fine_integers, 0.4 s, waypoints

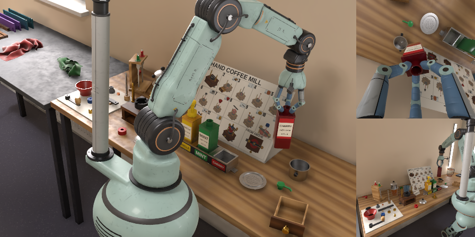R 467 -161 280, 0 0 -100, 8 100 0, 21, tips 0 -18 146, 17 10 146, -14 9 146. Base. Camera -759 -737 1036, 63 56 -53, 68 -74 3
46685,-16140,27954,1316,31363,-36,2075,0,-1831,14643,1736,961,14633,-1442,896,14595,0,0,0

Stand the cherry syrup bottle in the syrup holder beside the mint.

38021,-5127,27757,8818,30235,11,628,0,347,13456,-884,-610,12935,1022,-598,12829,-24,-3,-1
